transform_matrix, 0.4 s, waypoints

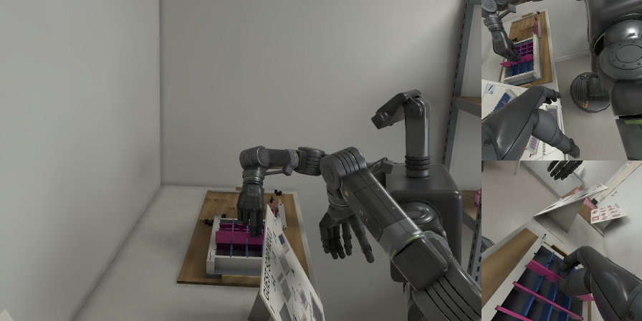R 464 45 99, 1 4 -100, -21 98 3, 0, tips 15 39 124, 24 54 125, 6 54 125, -10 43 56, -22 42 51. L 178 323 201, -39 16 -91, -42 84 33, 96, tips 15 12 123, 21 -106 124, 4 -106 125, -13 -107 122, -28 -104 102. Base. Camera 196 1338 659, 23 -94 -25, -97 -25 4
right matrix: -0.978 -0.206 0.010 0.464 -0.206 0.978 0.037 0.045 -0.017 0.034 -0.999 0.099; gripper: 0.000; thumb: 0.015 0.039 0.124; index: 0.024 0.054 0.125; middle: 0.006 0.054 0.125; ring: -0.010 0.043 0.056; little: -0.022 0.042 0.051
left matrix: -0.818 -0.422 -0.392 0.178 -0.512 0.844 0.161 0.323 0.263 0.332 -0.906 0.201; gripper: 0.096; thumb: 0.015 0.012 0.123; index: 0.021 -0.106 0.124; middle: 0.004 -0.106 0.125; ring: -0.013 -0.107 0.122; little: -0.028 -0.104 0.102
base: 0.000 0.000 0.000

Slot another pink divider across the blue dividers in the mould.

right matrix: -0.979 -0.206 0.001 0.464 -0.206 0.978 0.040 0.046 -0.010 0.039 -0.999 0.092; thumb: 0.017 0.052 0.120; index: 0.022 0.047 0.123; middle: 0.006 0.048 0.122
left matrix: -0.818 -0.422 -0.391 0.179 -0.513 0.843 0.161 0.323 0.262 0.332 -0.906 0.201
